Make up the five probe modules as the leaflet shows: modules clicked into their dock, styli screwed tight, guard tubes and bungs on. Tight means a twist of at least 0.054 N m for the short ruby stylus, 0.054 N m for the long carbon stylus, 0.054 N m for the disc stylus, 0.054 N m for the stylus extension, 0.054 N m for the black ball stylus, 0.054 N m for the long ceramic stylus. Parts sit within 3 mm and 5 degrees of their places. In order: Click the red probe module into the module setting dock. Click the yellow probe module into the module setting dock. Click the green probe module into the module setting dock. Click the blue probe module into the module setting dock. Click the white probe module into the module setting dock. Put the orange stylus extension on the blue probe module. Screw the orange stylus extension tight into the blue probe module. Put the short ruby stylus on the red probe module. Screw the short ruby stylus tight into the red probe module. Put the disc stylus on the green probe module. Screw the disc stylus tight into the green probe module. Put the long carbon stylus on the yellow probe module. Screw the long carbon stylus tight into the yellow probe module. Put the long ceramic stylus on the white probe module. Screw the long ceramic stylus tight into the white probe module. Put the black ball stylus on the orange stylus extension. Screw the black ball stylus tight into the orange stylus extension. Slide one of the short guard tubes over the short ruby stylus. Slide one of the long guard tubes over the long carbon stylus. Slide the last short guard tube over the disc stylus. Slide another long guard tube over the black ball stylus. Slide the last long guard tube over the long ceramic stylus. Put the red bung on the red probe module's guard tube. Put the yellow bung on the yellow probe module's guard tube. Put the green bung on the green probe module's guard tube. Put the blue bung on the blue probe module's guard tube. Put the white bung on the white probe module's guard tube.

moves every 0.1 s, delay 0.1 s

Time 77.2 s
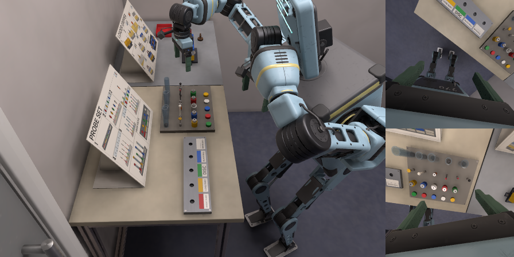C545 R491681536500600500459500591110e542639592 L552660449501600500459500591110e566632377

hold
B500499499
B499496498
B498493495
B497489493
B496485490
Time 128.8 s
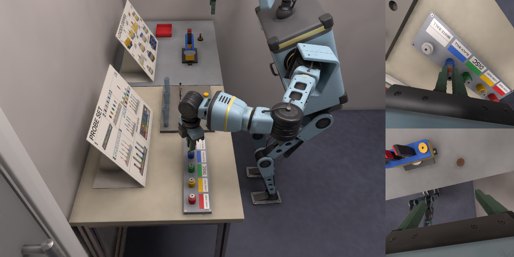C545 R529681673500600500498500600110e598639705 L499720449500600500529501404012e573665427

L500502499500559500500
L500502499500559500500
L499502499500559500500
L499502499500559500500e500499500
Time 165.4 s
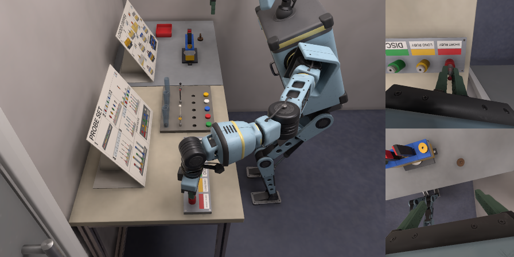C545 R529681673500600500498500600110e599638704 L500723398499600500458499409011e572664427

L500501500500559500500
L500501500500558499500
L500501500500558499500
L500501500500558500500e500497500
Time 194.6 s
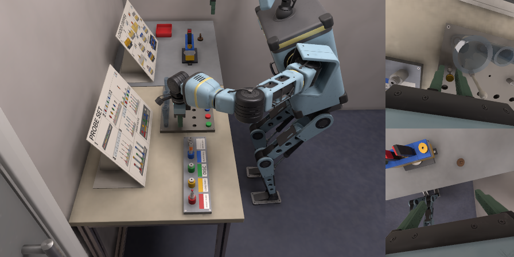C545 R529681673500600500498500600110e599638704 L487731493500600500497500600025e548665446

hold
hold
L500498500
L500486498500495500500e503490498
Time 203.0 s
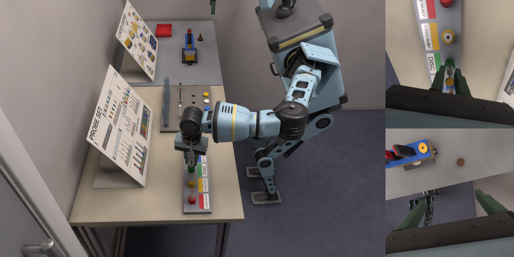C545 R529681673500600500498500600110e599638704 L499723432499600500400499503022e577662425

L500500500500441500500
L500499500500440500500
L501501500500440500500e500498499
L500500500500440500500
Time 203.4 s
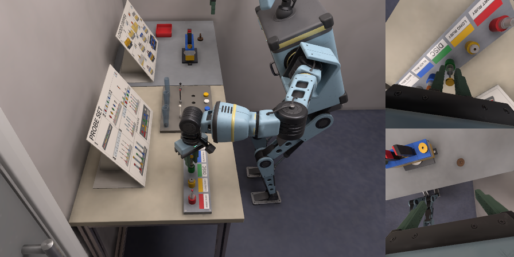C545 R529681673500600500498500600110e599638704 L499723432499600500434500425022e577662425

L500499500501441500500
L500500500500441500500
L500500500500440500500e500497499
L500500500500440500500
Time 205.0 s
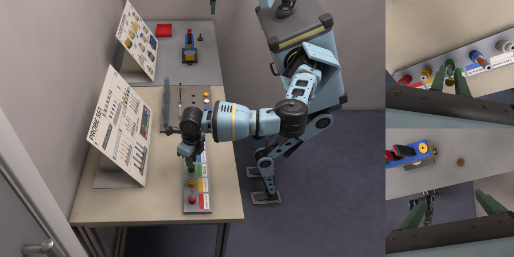C545 R529681673500600500498500600110e598639705 L499723432499600500546500589014e576660425

L500500500500498500500
L500500500500504500500
L500500500500525500500
L500500500500547500500
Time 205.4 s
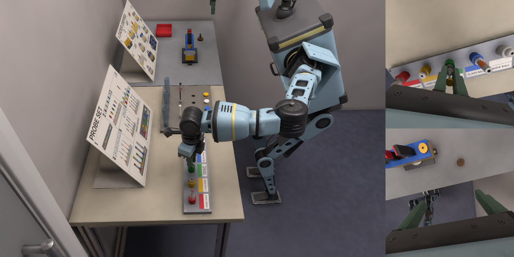C545 R529681673500600500498500600110e598639705 L499723432499600501557500582014e576660425

L500500500500557500500
L500500500500559500500e500500499
L500500500500560500500
L500500500500560500500
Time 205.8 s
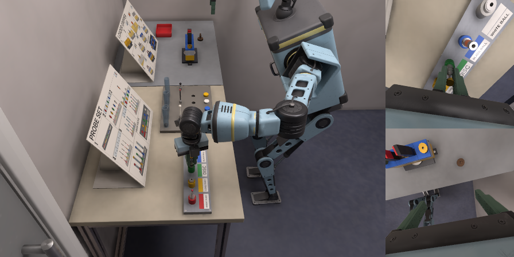C545 R529681673500600500498500600110e598638705 L499723432500600501599500510014e576661425

L500500500500559501500e500500499
L500500500500559501500
L500500500500560501500
L499500500500560500500e500500499
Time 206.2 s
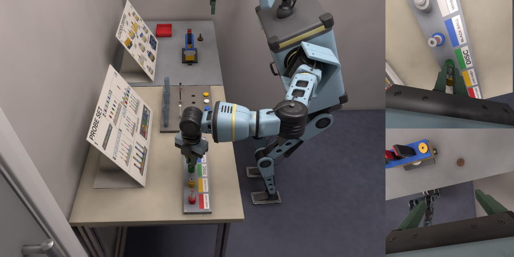C545 R529681673500600500498500600110e598638705 L499723432499600501571501430014e577661425

L499500500500560500500
L500500500500559501500
L500500500500559501500e501499498
L500500500500560500500
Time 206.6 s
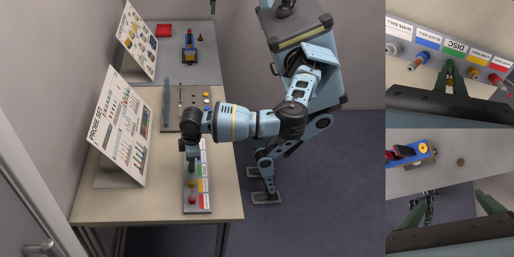C545 R529681673500600500498500600110e598639705 L499723432499600500491500400014e577661425

L500500501500560500500
L500500501500560500500
L500500500500559500500
L500500500500559500500e499500500
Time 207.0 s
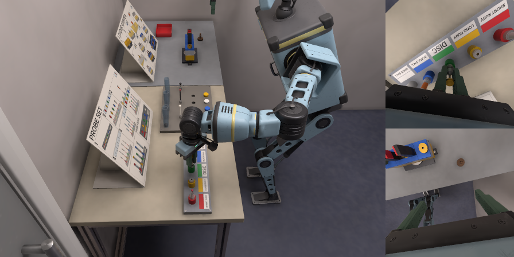C545 R529681673500600500498500600110e598639705 L499723432499600500417500444014e577662425

L500500500500560500500
L500500500500560500500
L500500500500560500500e499500500
L500501500500559500500
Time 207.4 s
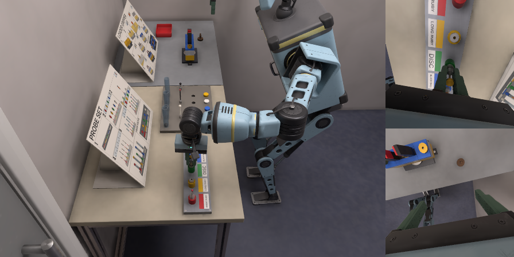C545 R529681673500600500498500600110e598638705 L499723432499600501404499529014e577662425

L500501500500559500500
L500501500500560500500e502499499
L500500500500560501500
L500500500500555500500
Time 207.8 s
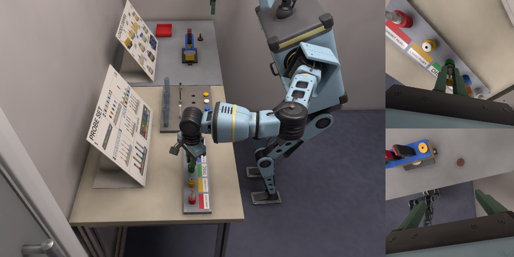C545 R529681673500600500498500600110e598639705 L499723432499600501462499592014e577663425

L500500500500535500500
hold
L500500500500502500500
hold
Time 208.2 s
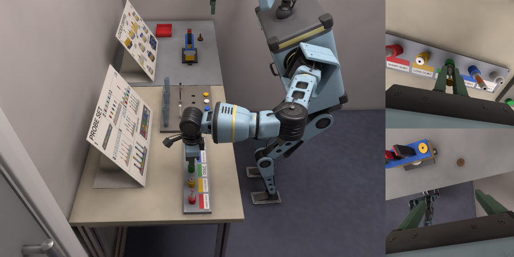C545 R529681673500600500498500600110e598639705 L499723432499600501492499600014e577663425

L500500500500496500514
L500500500500476500508
L500500500500453500500e500497500
L500500500500442500500
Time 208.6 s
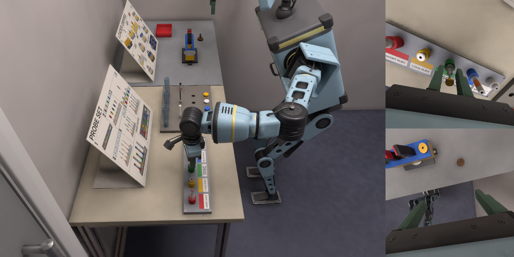C545 R529681673500600500498500600110e598639705 L499723432499600501458499591022e577663425

L500500501500441500500
L500501500500441500500
L500500500500441500500e500498500
L500500500500440500500
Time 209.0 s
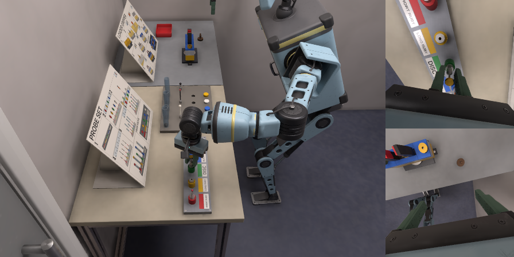C545 R529681673500600500498500600110e598638705 L499723432499600500403499526022e577662425

L500500500500440500500
L500500500500440500500
L500500500500441500500e501497499
L500500500500441501500
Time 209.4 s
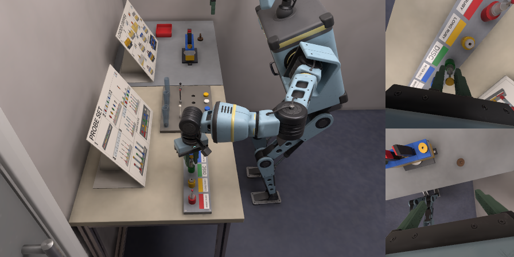C545 R529681673500600500498500600110e598638705 L499723432500600500419500441022e576662425

L500499500500440501500
L500499500500440500500
L500501500501441500500e499498500
L500501500501441500500
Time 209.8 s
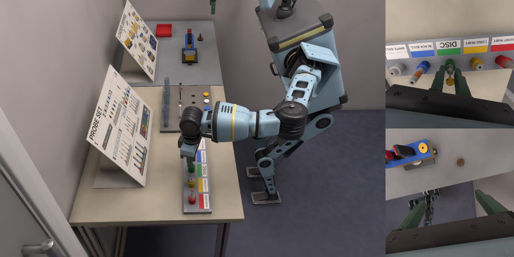C545 R529681673500600500498500600110e598638705 L499723432499600500494500400022e576662425

L500500500500440500500
L500500500500440500500
L500500500500441500500e499497500
L501500500500441500500
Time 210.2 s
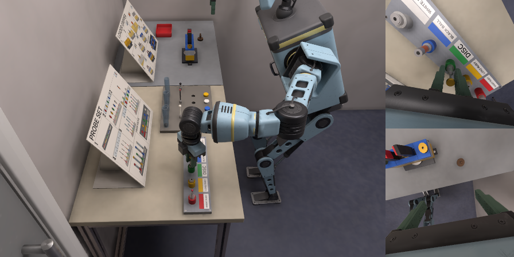C545 R529681673500600500498500600110e598638705 L499723432499600500573501432022e576661425

L500499500500440500500
L500500500500440500500
Re500500499 L500500500500440500500e499497501
L500501500500440500500
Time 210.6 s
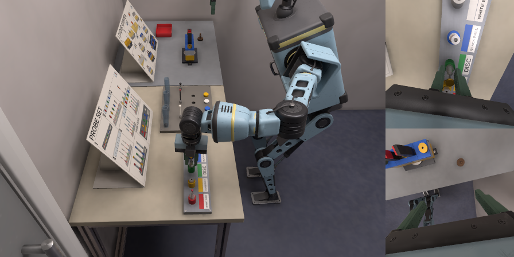C545 R529681673500600500498500600110e599638705 L499723432499600500599501514022e576661425

L500500500500441500500
L500499500501441500500
L500500500501444500478e500498499
L500500500500464500500
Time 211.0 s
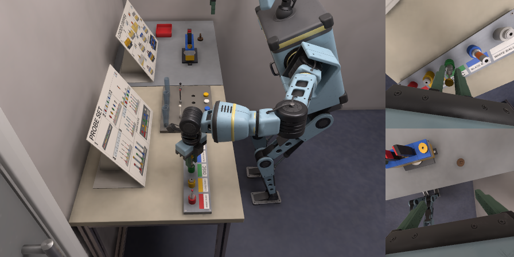C545 R529681673500600500498500600110e599638704 L499723432499600501554500584015e576661425

hold
hold
L500500500500504500500
L500500500500524500500
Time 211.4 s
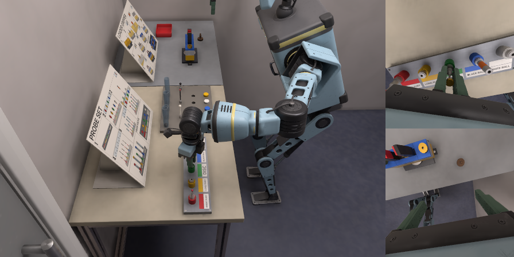C545 R529681673500600500498500600110e599638704 L499723432499600500546500589014e576660425

L500500500500547500500
L500500500500558500500
Re500500499 L500500500500559500500e500499500
L500500500500559500500
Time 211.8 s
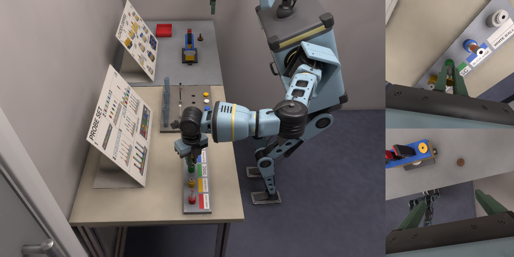C545 R529681673500600500498500600110e599638704 L499723432500600500595500532014e576661425

L500500500500560500500
L499500500500560500500
L499500500500560500500e500499499
Re499505502 L500500500500559501500
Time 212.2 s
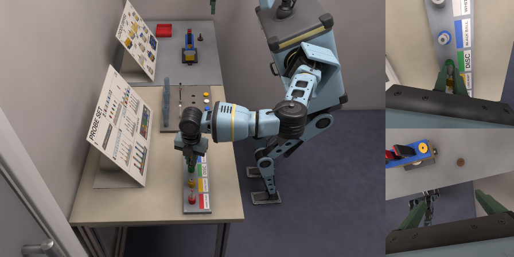C545 R529681673500600500498500600110e599638704 L499723432500600500585500447014e576661426

L500500500500559501500
L500500500500560500500
L499500500500560500500
L500500500500559500500e499498499
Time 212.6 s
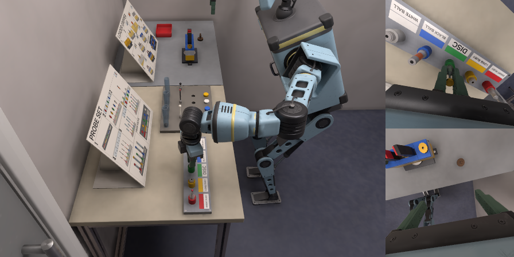C545 R529681673500600500498500600110e598639705 L499723432499600500512500401014e576662425

L500500500500559500500
L500500500500560500500
L500500500500560500500
L500500500500560500500
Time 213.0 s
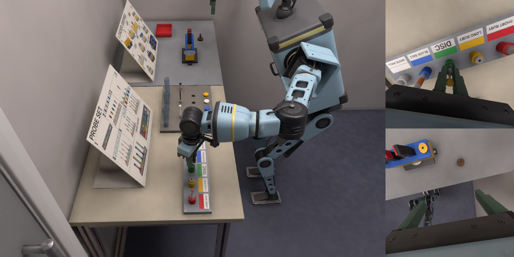C545 R529681673500600500498500600110e598639705 L499723432499600500431499427014e577662425

L500500500500560500500e500498499
L500500500500560500500
L500500500500559500500
L500500500500559500500
